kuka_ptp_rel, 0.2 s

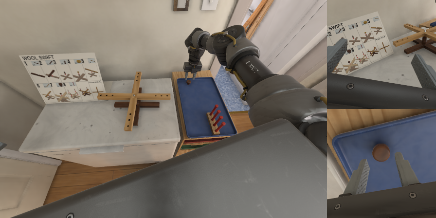R joints 89 23 -129 38 -64 29 -53, 663 -412 915, 0 0 -100, -25 -97 0, 45. L joints -25 48 56 116 -58 29 -145, 410 480 1144, 77 -63 -8, -61 -68 -41, 110. Torso joints 803. Base. Head -19 57. Camera 116 -22 1486, 52 -18 -84, -32 -95 0

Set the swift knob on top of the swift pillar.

R: PTP_REL {A1 -2.08, A2 -0.30, A3 0.05, A4 -1.41, A5 1.85, A6 -0.12, A7 0.13}
L: PTP_REL {A1 -0.13, A2 -0.10, A3 0.23, A4 0.10, A5 -0.06, A6 0.10, A7 0.00}
